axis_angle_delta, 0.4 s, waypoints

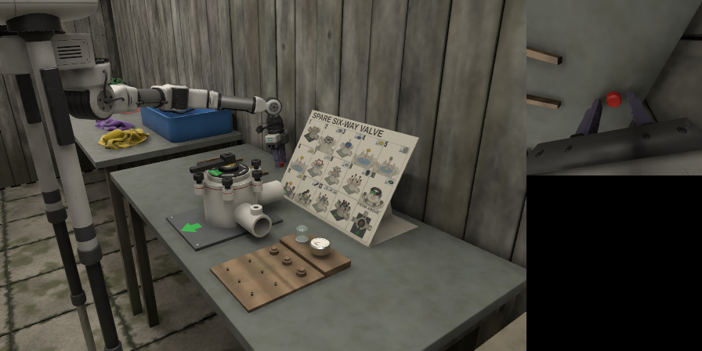R 904 -50 779, 5 -13 -99, 92 38 0, 44. Base. Camera -109 -1154 1310, 60 71 -37, 76 -65 -3

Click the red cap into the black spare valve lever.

position: 0.0 0.0 0.0; gripper: 1.4
base: 0.0 0.0 0.0
